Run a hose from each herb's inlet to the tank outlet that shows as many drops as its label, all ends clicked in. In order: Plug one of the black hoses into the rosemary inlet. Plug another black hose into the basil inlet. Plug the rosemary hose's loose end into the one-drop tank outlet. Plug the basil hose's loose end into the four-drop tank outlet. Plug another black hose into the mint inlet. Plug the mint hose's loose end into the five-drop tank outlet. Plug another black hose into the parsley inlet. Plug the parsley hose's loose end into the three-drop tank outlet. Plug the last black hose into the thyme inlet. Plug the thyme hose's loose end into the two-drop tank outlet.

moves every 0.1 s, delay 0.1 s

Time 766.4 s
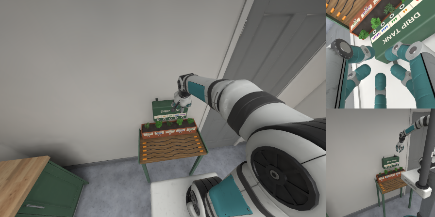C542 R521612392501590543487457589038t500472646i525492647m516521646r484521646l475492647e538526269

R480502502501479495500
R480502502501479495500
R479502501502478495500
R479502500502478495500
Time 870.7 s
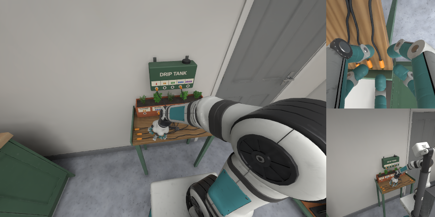C542 R479648362473595518420489441040t500472646i527492647m517523647r483523647l473491647e534527279

R449505515499488496500
R451508521497488494500
R456512528495488492500
R463515534494487490500
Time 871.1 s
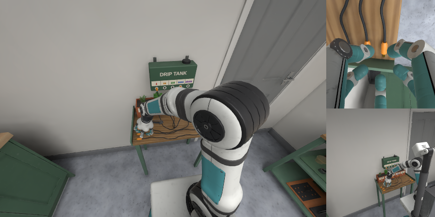C542 R458652371481598509432493427040t500472646i527492647m517523647r483523647l473491647e519532298

R471518539493487490500
R479519540493489491500
R488516534495491493500
R494511523497493495500
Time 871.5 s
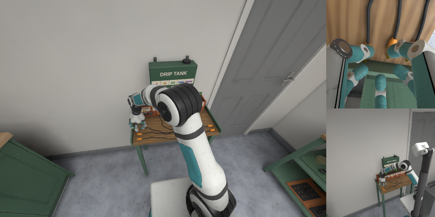C542 R449660387495600496444494417040t500472646i527492647m517523647r483523647l473491647e504547318

R498504511
R500500503500500500500
R501498499
hold
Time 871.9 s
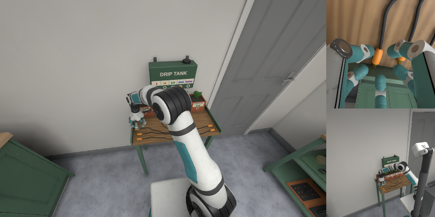C542 R448662390497600494446494416040t500472646i527492647m517523647r483523647l473491647e502550321

R501501499500500501500
R503511496500499503500
R505519495500499505500
R504519496500500504500
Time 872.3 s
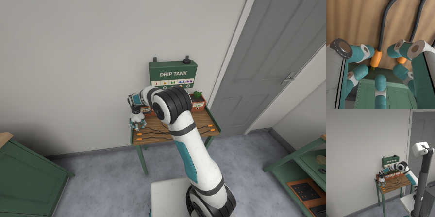C542 R448667389493600494447491415040t500472646i527492647m517523647r483523647l473491647e503550322

R502515498
R501510499
R501507499t500502500i498500500m498498500r502498500l502501500
R501505499500500499500t500505500i495501500m497495500r503496500l505502500
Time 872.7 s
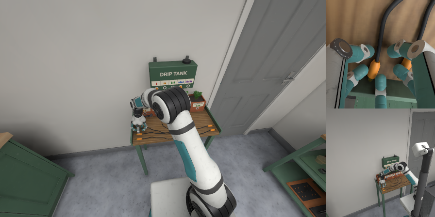C542 R449672389492599494447490416039t500472646i527492647m516523647r485521646l474491647e502552323

R501503498500500498500m497495500
R501502498500500498500t500505500i495502500m497495500r503496500l505502500
R502503498500500497500t500504500i495502500m496495500r503495500l500500499
R502504498500500497500t500504501i495502500m496495500r503495500
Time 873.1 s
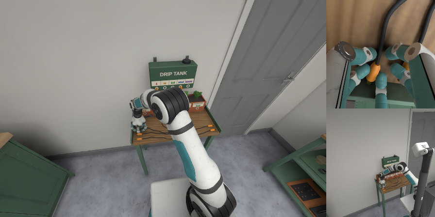C542 R449673389495600494447492415028t500478646i522493647m513517647r488519647l477492647e501552324

R502504498500500498500t500504501i495502500m496495500r503494500
R501504497t500504500i495501500m496495499r503493499l500501500
Rt500505500i495501500m496495499r503493499l499501500
R501504497t500505500i495502499m496495499r504492498
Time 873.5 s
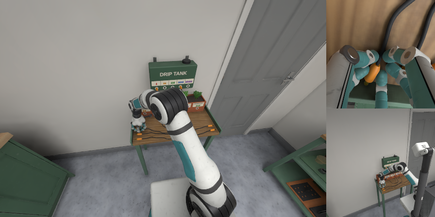C542 R449673389497600495447494415017t500482647i517495647m508511647r491516648l476491647e500553324

Ri494502500m497496500
Rt500506500i494502499m497496500r504492498
Rt500506500i493501499m497496500r503492499
Rt500507499i498500499m496495502r500496498
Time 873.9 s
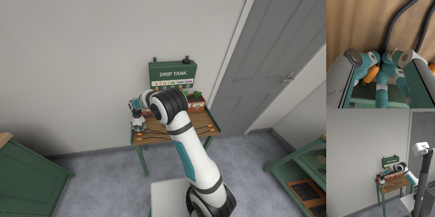C542 R449673389497600495447494415010t500486648i515496648m506507647r493513649l474491647e500553324

Rt500501499m495494501
Rt500501498m495494499
Rm495495498
R502502498t500508497i491501496m495496496r503492496l505503498
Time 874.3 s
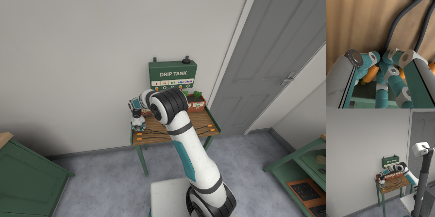C542 R449673389497600495447494415007t500484648i516496648m504502649r494513647l474490647e500553324

R503498499t500512495i486503493m492493493r506488494l510505496
R504494499m492492493
R505489499t500511495
R507487499t500508496i492500496m494493495r503491496l502503499
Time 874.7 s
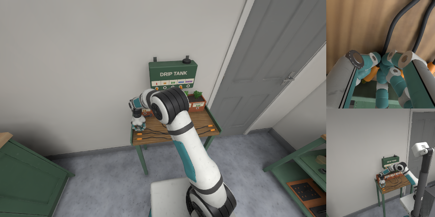C542 R450671388497600494447493415006t500487648i513498647m504505649r495512647l479492645e502551322

R506487500t500507497i494500497m495494496r502493497l500502500
R504492500
hold
hold
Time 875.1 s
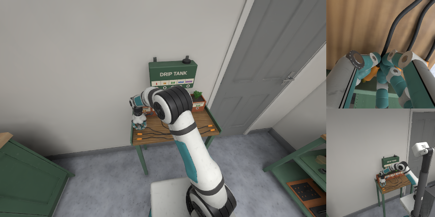C542 R452668388497600494447493415006t500487648i514498647m504505650r495512648l479491646e503550321

Rr502492496l501502499
hold
hold
R502499499
hold
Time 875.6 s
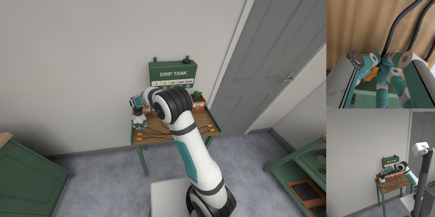C542 R452668388497600494447493415006t500487648i514498647m504505650r495512648l479491645e503550321

hold
R502497499
R505489496501503500500
R510478492501506500500
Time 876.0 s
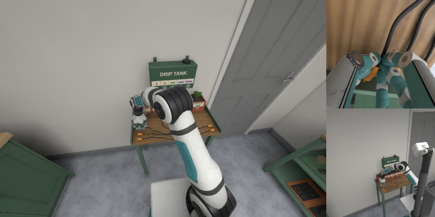C542 R453666387497600495445494416006t500487648i514498647m504505650r495512648l479491645e504548320

R516466488501508501500
R521457485501511501500
R523454484501512500500
R524454484501512500500i493499497
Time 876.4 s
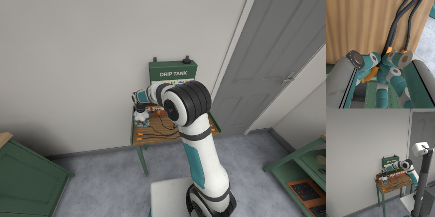C542 R461649382495600497433495426006t500487648i514499647m504505650r495512648l479491645e513538308

R526455485501512501500t500508496i492500496m494493495r503491495l502502498
R527455486501512501500i491500496m493492495r504490495l503503499
R527456486501512500500t500509495i490500495m493491494r504490494l504503498
R529457486501511500500m492490493r504489494
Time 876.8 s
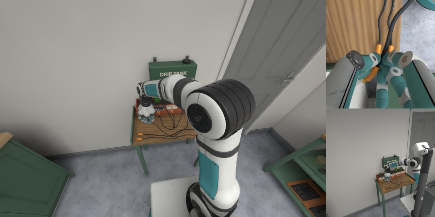C542 R472629376494600501420495440006t500487648i513498647m504505650r495512647l479491645e525530293

R531458487501511500500t500510495i489501495r505488494l505503498
R533458489501512500500i489501494l505503497
R535460490501512500500
R537462491501512500500
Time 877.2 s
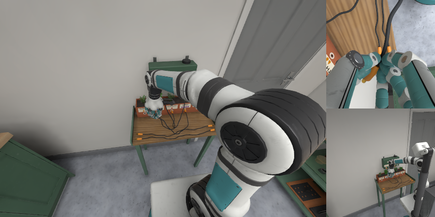C542 R486611371493600504411496455005t500487648i513498647m504505650r495512648l480491645e534527279

R540465494501512500500l504504498
R543469499501512500500
R546474504501512501500
R548480509501511501500
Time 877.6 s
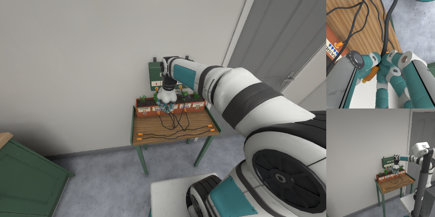C542 R504597370493599507404495472005t500487648i513498647m504505650r495512648l480491645e538527268

R549486514501511500500
R549492518501512500500
R547499522501512500500
R545504526501512500500
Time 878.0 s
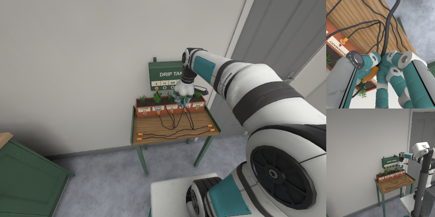C542 R526593378493599510401494490005t500487648i513498647m504505650r495512648l480491645e537526270

R542507531502512500500
R538509536502512500500
R531511541502512500500
R523513545502512500500
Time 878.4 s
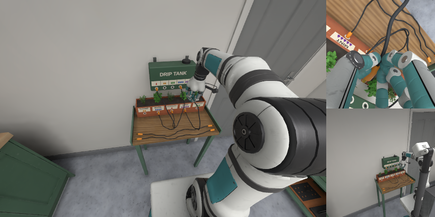C542 R542597393494599513401493508005t500487648i513498647m504505650r495512648l480491645e538527284

R516514547502512500500
R510514548502512500500
R504513545502511500500
R500511540502510500500
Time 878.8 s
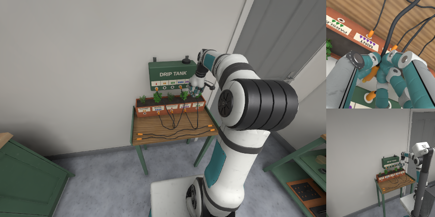C542 R547604414496599516404492526005t500487648i513498647m504505650r495512648l480491645e540532303

R498508530502508500500
R498506521501505500500
R499502510501503500500t500509495i490500495r504490494l502503498
R500500502t500507497i493499497m495494496r502492496l499503500
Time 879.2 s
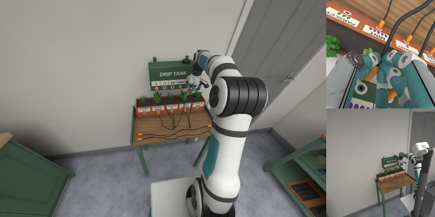C542 R547607424498599517406492534006t500487648i513498647m504505650r495512648l480491645e540536312

Ri494499497r502493496l499502500
hold
hold
hold
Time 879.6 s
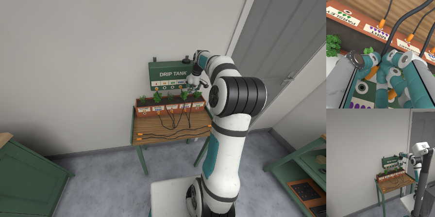C542 R547607424498598518406492534006t500487648i514498647m504505650r494512647l479491645e540536312

R500499503500496500500
R500499507501493499500
R501499508501493499500
R501498508501494499500
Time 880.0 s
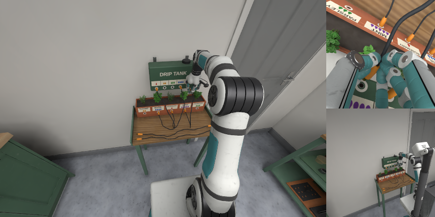C542 R547606427497598518404493527006t500487648i514498647m504505650r494512647l479491645e540537314

R500499507
R499499506
R500498505
R500498505501500500500
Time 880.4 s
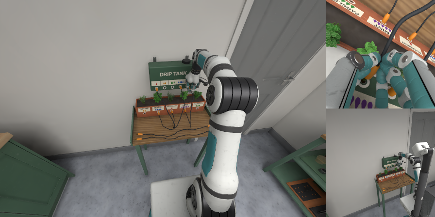C542 R546606430498598518403493524006t500487648i514498647m504505650r495512647l479491645e540539317

R500499504504499500500
R500499504507500501500t500508496i492500496m494493495r502492496l501502499
R500499503506500501500i491501496m493493495r503491496l502503499
Rt500509495i490501495m492492494l503503498
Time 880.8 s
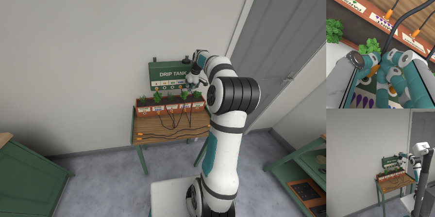C542 R546606432497597524403491523005t500486648i514497647m505504650r496511647l479491645e540537316

Rt500510495i489502495m491491494r504490495l504503498
Rt500511494i488502494m491490493r504489494l505504498
hold
Rr504490494
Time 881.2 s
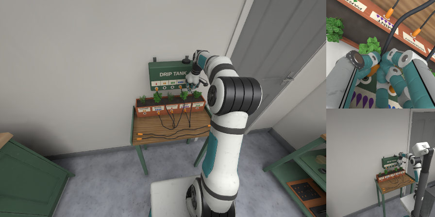C542 R546606432497597524403491523005t500486648i514497647m505504650r496511647l479491645e540537315

hold
hold
hold
R501500498501501500500
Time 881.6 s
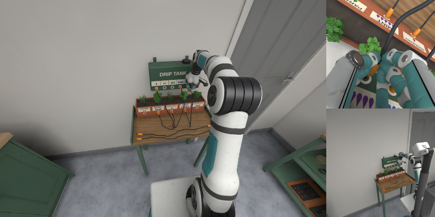C542 R546606432497597524403491523005t500486648i514497647m505503650r496511647l480491645e540537315

R501500493500502501500
R501500489499504501500
R502500486498507501500t500510495i490502495m492492494r503491495l503503498
R501499488498506501500t500508496i492501496m494495496r501493497l500502499
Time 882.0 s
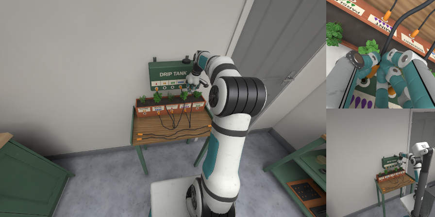C542 R546607427497597523405490530005t500486648i514497647m505504650r496511647l480491645e540536311

R501499492498504501500i493501497r501494497l499502500
hold
hold
hold
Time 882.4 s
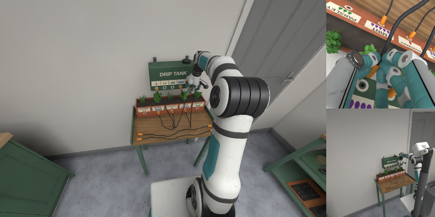C542 R547607425497598521406490533005t500486648i514497647m505504649r495511647l479491645e540535311

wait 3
R500499502503498500500
R500498505505496500500
R501498505505496500500
R500498505505497500500
